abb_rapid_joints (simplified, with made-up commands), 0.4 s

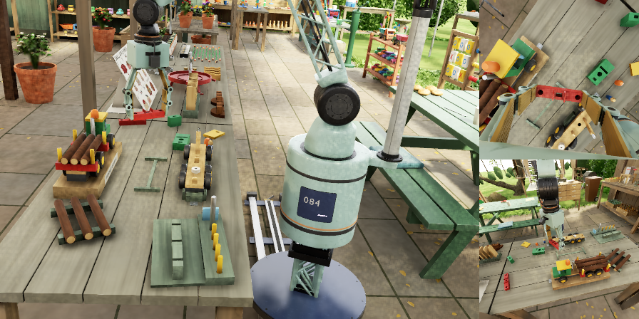R joints 75 24 117 -1 38 54, 197 -620 184, -1 -2 -100, -79 61 0, 115. Torso joints 34. Base. Camera 1509 122 667, -88 -26 -40, -32 95 7
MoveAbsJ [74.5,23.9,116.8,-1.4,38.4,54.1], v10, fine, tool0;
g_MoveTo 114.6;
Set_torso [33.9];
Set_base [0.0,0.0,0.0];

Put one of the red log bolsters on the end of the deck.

MoveAbsJ [66.9,21.3,124.1,-0.3,34.5,71.2], v300, fine, tool0;
g_MoveTo 105.0;
Set_base [0.1,0.1,0.0];
